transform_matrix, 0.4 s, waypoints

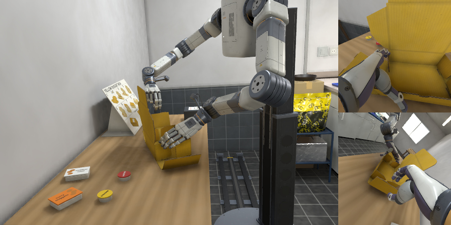R 450 -211 952, 4 28 -96, -6 96 28, 44, tips 15 17 124, 23 76 125, 5 77 125, -10 41 62, -21 39 56. L 418 74 862, 33 -49 -81, -87 -49 -6, 96, tips 15 36 106, 22 -130 107, 4 -130 108, -13 -131 105, -31 -125 83. Base. Camera 633 1199 1275, -17 -96 -24, -98 19 -7
right matrix: -0.997 -0.065 0.043 0.450 -0.050 0.958 0.282 -0.211 -0.059 0.279 -0.958 0.952; gripper: 0.044; thumb: 0.015 0.017 0.124; index: 0.023 0.076 0.125; middle: 0.005 0.077 0.125; ring: -0.010 0.041 0.062; little: -0.021 0.039 0.056
left matrix: 0.365 -0.870 0.333 0.418 -0.721 -0.490 -0.489 0.074 0.589 -0.061 -0.806 0.862; gripper: 0.096; thumb: 0.015 0.036 0.106; index: 0.022 -0.130 0.107; middle: 0.004 -0.130 0.108; ring: -0.013 -0.131 0.105; little: -0.031 -0.125 0.083
base: 0.000 0.000 0.000

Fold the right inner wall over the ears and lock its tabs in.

right matrix: -0.998 -0.056 0.027 0.455 -0.033 0.847 0.531 -0.251 -0.053 0.529 -0.847 0.916; gripper: 0.045; middle: 0.006 0.077 0.125; ring: -0.010 0.041 0.065; little: -0.021 0.039 0.059
left matrix: 0.384 -0.872 0.304 0.417 -0.714 -0.489 -0.500 0.075 0.585 -0.025 -0.811 0.856; index: 0.016 -0.121 0.112; middle: 0.005 -0.130 0.108; little: -0.030 -0.125 0.084
